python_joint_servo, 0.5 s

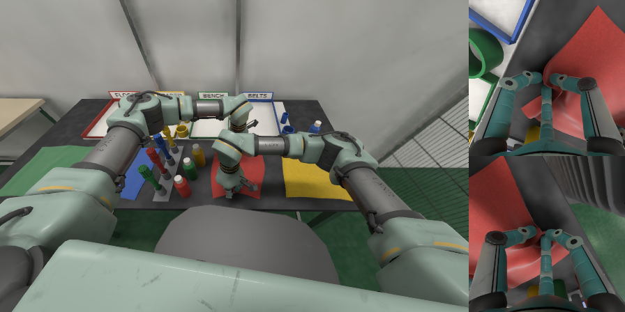R joints 72 5 -90 106 -140 112 123, 348 64 837, -9 1 -100, -52 85 5, 9, tips 0 -28 145, 7 2 148, -3 0 145. L joints 82 17 -98 81 -129 93 -68, 561 63 835, 9 1 -100, -29 -96 -4, 14, tips 0 14 144, 15 -9 146, -12 -7 144. Torso joints 356. Base. Head 8 52. Camera 99 13 1383, 61 9 -79, 14 -99 0
right.servo_j([1.258, 0.083, -1.573, 1.850, -2.440, 1.962, 2.142])
right.gripper.move(0.009)
right.move_thumb(0.000, -0.028, 0.145)
right.move_index(0.007, 0.002, 0.148)
right.move_middle(-0.003, 0.000, 0.145)
left.servo_j([1.436, 0.291, -1.704, 1.410, -2.252, 1.623, -1.194])
left.gripper.move(0.014)
left.move_thumb(0.000, 0.014, 0.144)
left.move_index(0.015, -0.009, 0.146)
left.move_middle(-0.012, -0.007, 0.144)
torso.move(0.356)
base.move(0.000, 0.000, 0.000)
head.move(0.141, 0.908)

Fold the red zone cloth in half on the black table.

right.servo_j([1.252, 0.089, -1.581, 1.829, -2.441, 1.951, 2.125])
right.gripper.move(0.013)
right.move_thumb(0.000, -0.010, 0.139)
right.move_index(-0.017, -0.010, 0.129)
right.move_middle(0.016, -0.010, 0.130)
left.servo_j([1.430, 0.293, -1.708, 1.428, -2.260, 1.624, -1.176])
left.gripper.move(0.002)
left.move_thumb(0.000, -0.005, 0.134)
left.move_index(-0.012, 0.007, 0.127)
left.move_middle(0.013, 0.008, 0.127)
base.move(0.000, 0.000, -0.001)
